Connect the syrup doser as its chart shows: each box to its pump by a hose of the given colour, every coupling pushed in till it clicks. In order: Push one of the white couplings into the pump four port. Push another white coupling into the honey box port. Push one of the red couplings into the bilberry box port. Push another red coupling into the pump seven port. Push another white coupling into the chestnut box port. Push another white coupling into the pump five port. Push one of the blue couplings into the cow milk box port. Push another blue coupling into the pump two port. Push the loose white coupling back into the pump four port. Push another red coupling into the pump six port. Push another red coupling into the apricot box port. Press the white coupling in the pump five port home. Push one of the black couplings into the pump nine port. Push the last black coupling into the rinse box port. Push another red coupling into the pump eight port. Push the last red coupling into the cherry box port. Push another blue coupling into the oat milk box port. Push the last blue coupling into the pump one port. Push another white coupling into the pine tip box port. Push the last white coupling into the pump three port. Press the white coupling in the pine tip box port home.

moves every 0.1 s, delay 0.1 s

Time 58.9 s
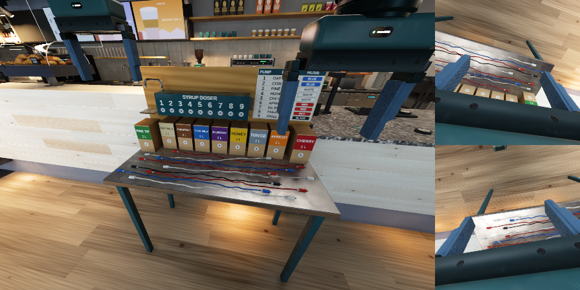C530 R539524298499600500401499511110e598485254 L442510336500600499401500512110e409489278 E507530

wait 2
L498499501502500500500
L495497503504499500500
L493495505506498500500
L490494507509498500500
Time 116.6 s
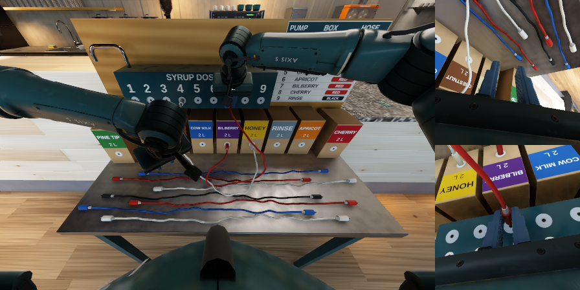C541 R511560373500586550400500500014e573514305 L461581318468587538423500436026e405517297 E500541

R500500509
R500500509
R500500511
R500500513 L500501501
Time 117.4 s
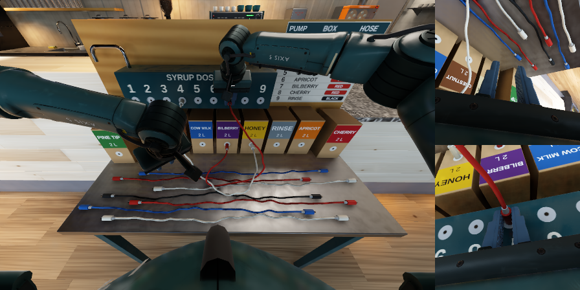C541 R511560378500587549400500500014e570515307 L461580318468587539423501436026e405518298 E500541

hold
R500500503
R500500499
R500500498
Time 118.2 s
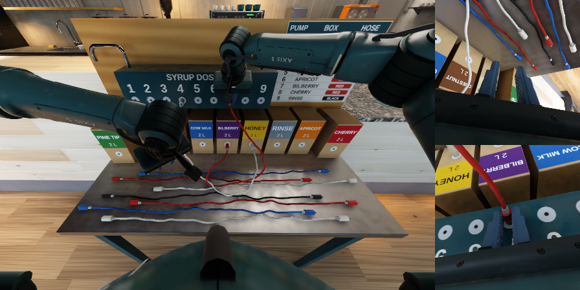C541 R511560377500586551400500500014e572515306 L461581318468587538423500436026e405518297 E500541

hold
hold
R500500499500500500512
hold
R500500498
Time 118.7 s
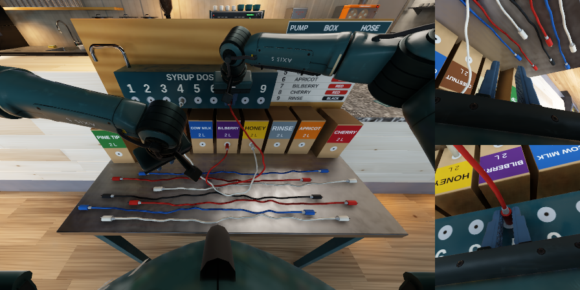C541 R511560377500586551400500500025e572515306 L461581318468587538423500436026e405518297 E500541

R500499499
hold
R500500501
hold
hold
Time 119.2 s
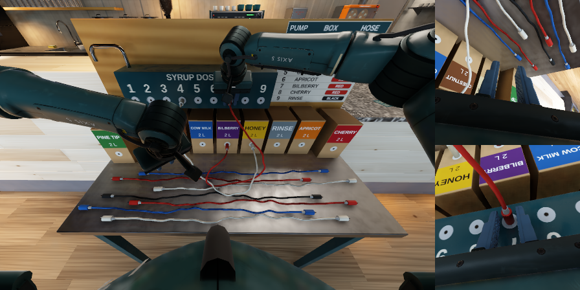C541 R511560377500586551400500500026e572515306 L461581318468587538423500436026e405518297 E500541

hold
R500490495 L499502500500498500500
R501480488500501500500 L498504501500497500500
R505480476500504500500 L497506501500495500500
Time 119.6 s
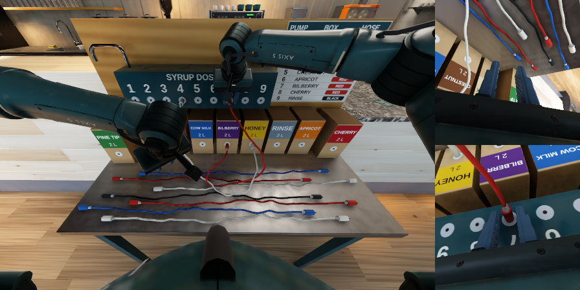C541 R511555374501586551400500500026e573512304 L461582318467587538425500434026e405518297 E500541

R509486466499507500500 L496508502500494500500
R513492458500509500500 L495510502500493500500
R516497452500511500500 L494511502500492500500
R519501451500512501500 L494511502500491500500
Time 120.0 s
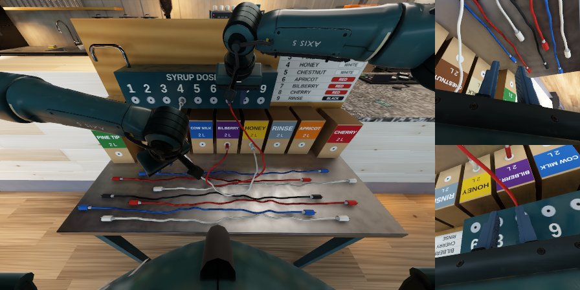C541 R516552356507586551401500513026e581507299 L459586319464587534433500426026e406521299 E500541

R523504454499513501500 L494511503499491500500
R531509460499515500500e523493485 L494512503499490500500
R539513468499516500500 L494512503500490500500
R545518479499516500500 L494512502500491500500
